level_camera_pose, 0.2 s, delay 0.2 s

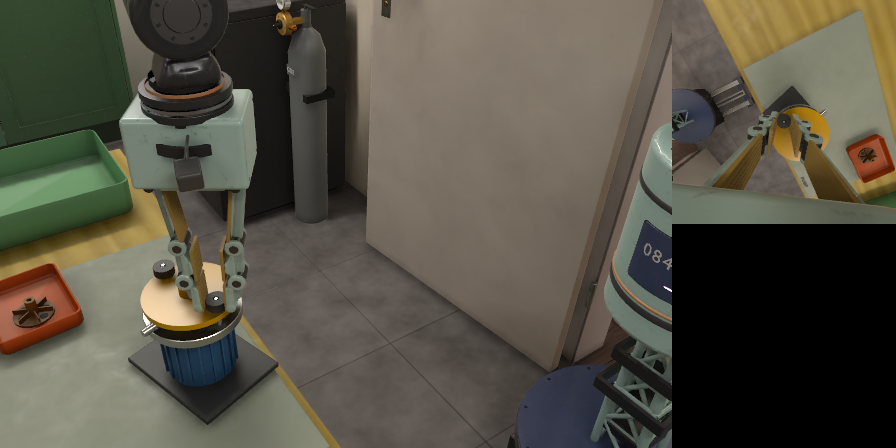R -148 490 572, 0 100 0, -100 0 0, 25. Camera 671, 0 57 82, 100 0 0
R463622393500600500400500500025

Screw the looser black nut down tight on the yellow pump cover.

R463623393500600500423500564017
